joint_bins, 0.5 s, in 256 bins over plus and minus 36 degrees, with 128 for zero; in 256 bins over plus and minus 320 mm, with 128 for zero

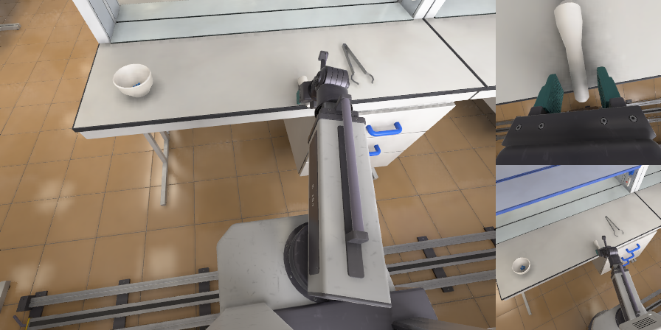R joints 15 3 10 9 -57 165, 551 -113 25, 56 -2 -83, -5 -100 0, 53. Torso joints 556. Camera 20 162 569, 48 -6 -88, -13 -99 0

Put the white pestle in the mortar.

128 128 128 128 128 128 0 128
